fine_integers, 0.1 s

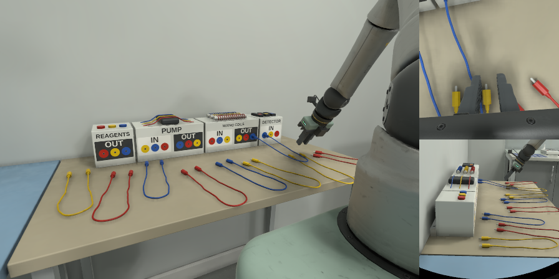R 557 -389 840, 57 -7 -82, -12 -99 -1, 20. Camera -57 323 1072, 87 -42 -25, -44 -90 1
55743,-38944,84045,29600,-1863,9337,2046

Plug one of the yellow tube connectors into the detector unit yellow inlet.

56905,-39307,81221,29307,-1974,9992,2046
